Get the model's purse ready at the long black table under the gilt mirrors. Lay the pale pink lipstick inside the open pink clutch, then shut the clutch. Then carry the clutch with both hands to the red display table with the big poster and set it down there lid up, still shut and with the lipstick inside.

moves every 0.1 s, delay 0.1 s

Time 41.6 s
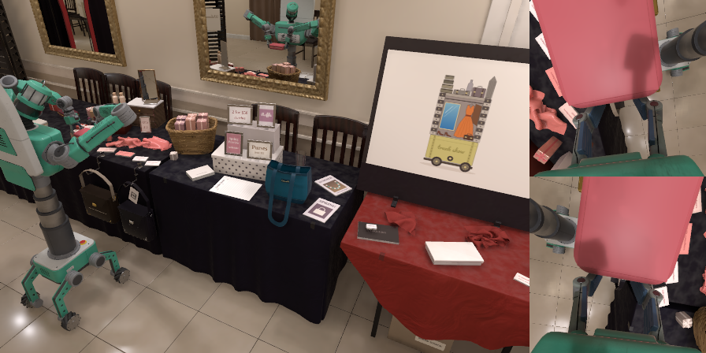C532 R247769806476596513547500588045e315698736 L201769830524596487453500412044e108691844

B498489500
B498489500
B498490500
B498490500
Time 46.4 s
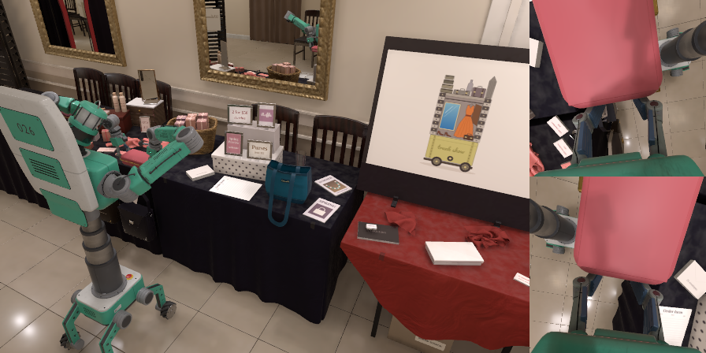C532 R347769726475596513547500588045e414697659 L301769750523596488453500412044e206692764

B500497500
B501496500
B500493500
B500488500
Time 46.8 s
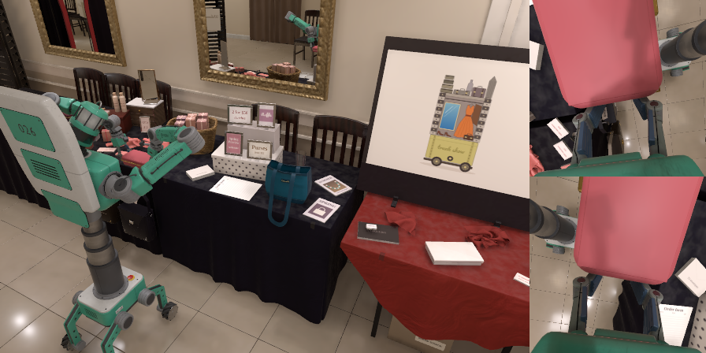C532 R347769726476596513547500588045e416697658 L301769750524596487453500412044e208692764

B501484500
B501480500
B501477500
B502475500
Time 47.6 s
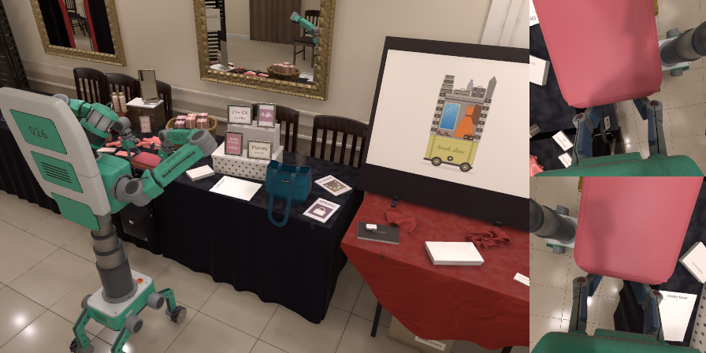C532 R368769716476596513547500588045e436698647 L322769740524596487453500412044e229691754

B502458499
B502455499
B503452500
B503449500
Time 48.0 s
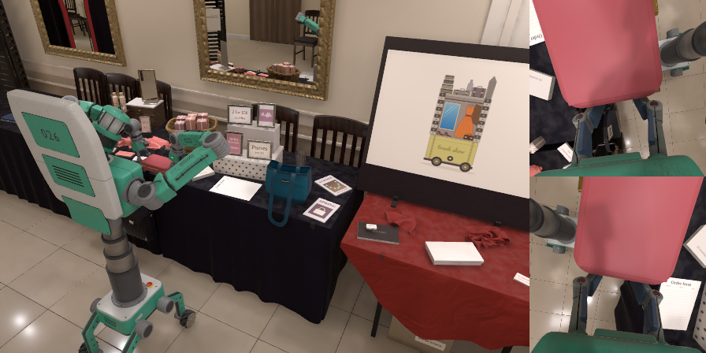C532 R383769709476596513547500588045e454698639 L338769733524596487453500412044e247691746

B503446499
B503444499
B503441500
B503439500
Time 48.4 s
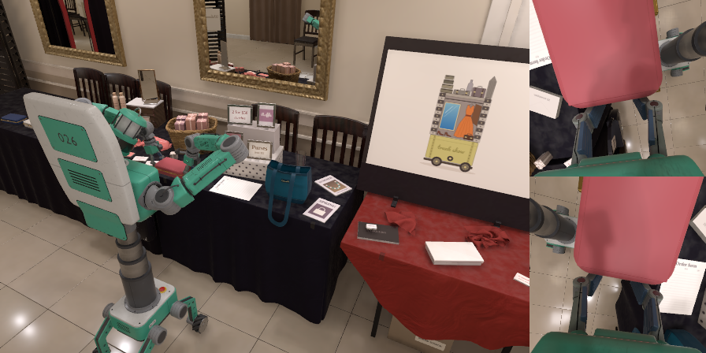C532 R408769698476596513547500588045e477698628 L363769722524596487453500412044e270691736

B503437499
B503436499
B503433500
B504432500
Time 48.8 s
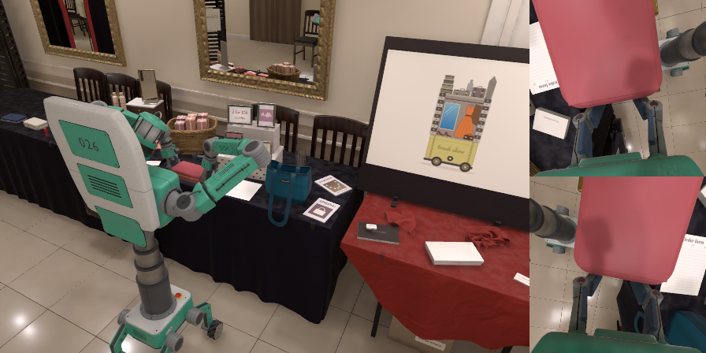C532 R434769685476596513547500588045e502698616 L389769710524596487453500412044e296691724

B504430499
B504429499
B503428499
B504427499
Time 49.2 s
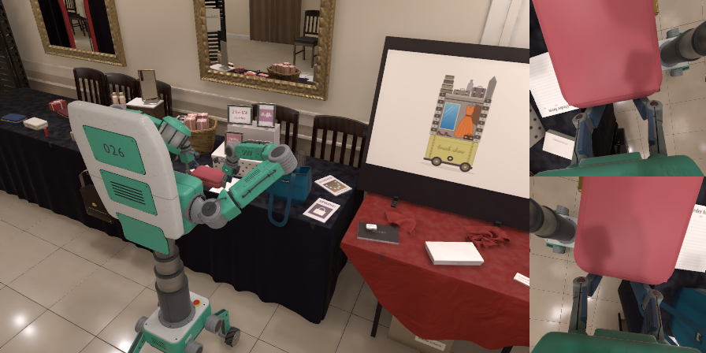C532 R463769672476596513548500588045e531698603 L417769697524596487453500412044e324691711

B504426500
B504425500
B504425499
B504425499
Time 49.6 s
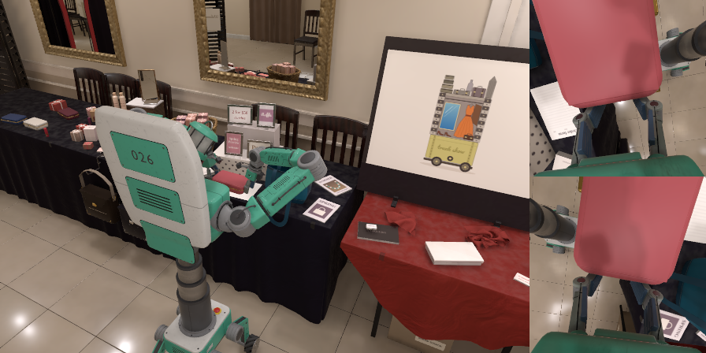C532 R493769658476596513548500588045e561698589 L447769683524596487452500412044e354691697

B503425499
B503424499
B504424499
B504425500
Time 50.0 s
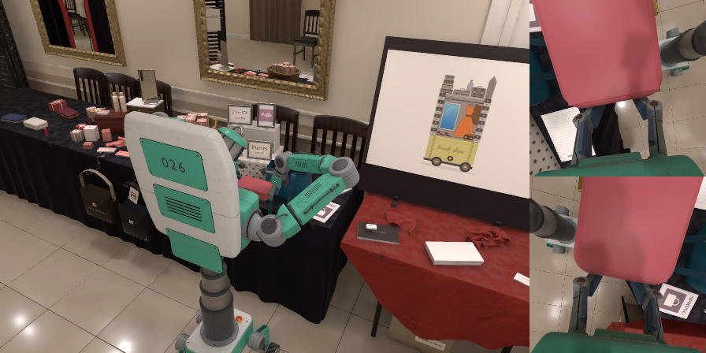C532 R519769645476596513548500588045e591698574 L474769670524596487452500412044e385691683

B504426500
B504427499
B504428499
B504429499
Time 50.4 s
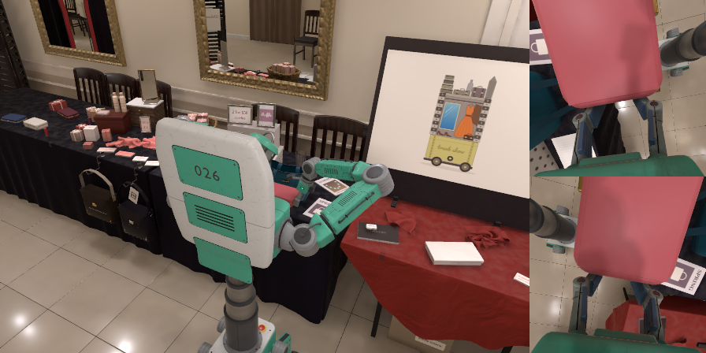C532 R553769629476596513548500588045e620698560 L507769654523596487452500412044e414691669

B504431499
B503432500
B503433500
B503435499
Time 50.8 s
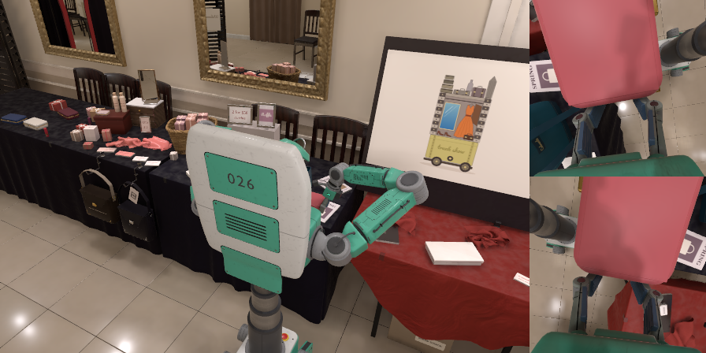C532 R577769618476596513548500588045e647698547 L532769643523596487452500412044e441691656

B503437499
B503440500
B503442500
B503444499
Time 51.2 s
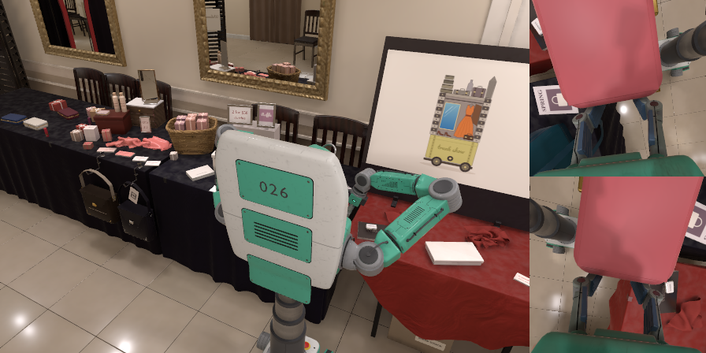C532 R602769606476596513548500588045e671698535 L557769630523596487452500412044e466691645

B503446499
B503449500
B503452500
B502455499
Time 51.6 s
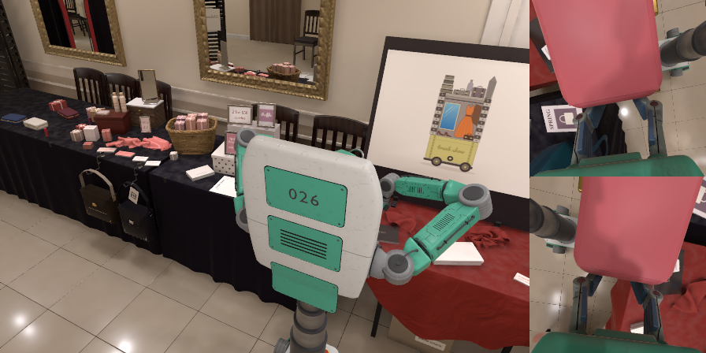C532 R623769596476596514548500588045e692698525 L578769620523596487452500412044e487691635

B502457499
B502460500
B502464500
B502468500
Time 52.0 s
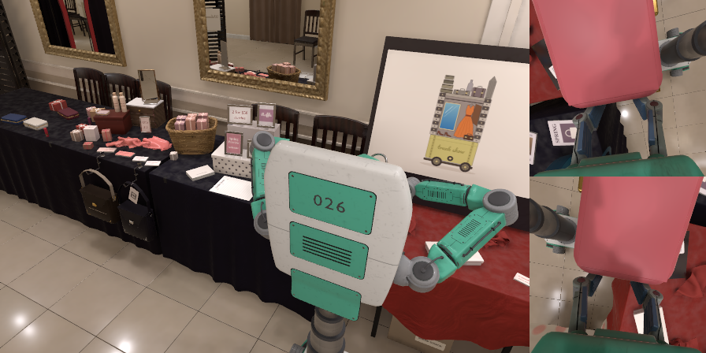C532 R640769587476596514549500587045e708698517 L595769612523596487452500413044e503691627

B502471500
B501474499
B501478499
B501481500
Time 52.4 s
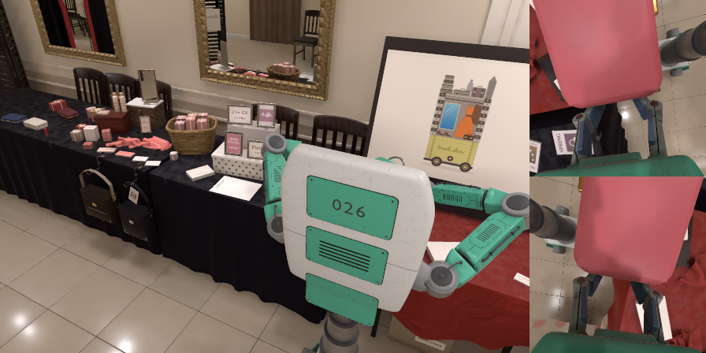C532 R652769581476596514549500587045e718698512 L607769606523596487451500413044e513691622

B501485500
B500488500
B500492500
B500496500
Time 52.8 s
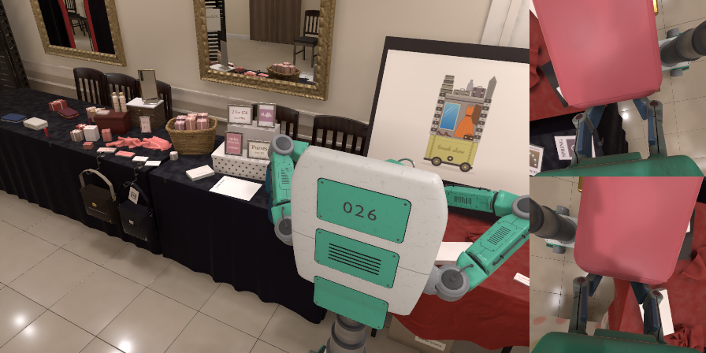C532 R657769579476596514549500587045e723698509 L612769604523596487451500413044e518692620

hold
hold
hold
hold
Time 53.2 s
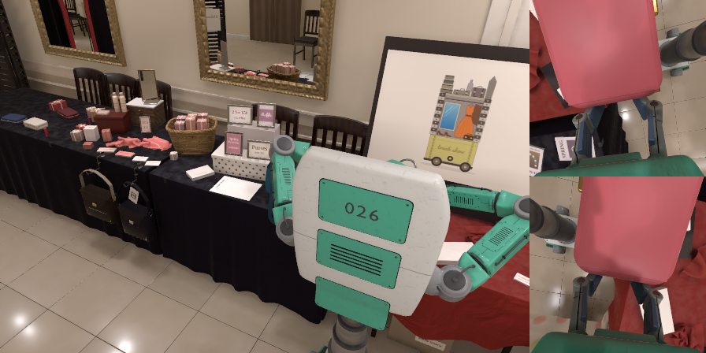C532 R657769579476596514549500587045e723698509 L611769604523596487451500413044e518692620

hold
hold
B504496500
B510489500
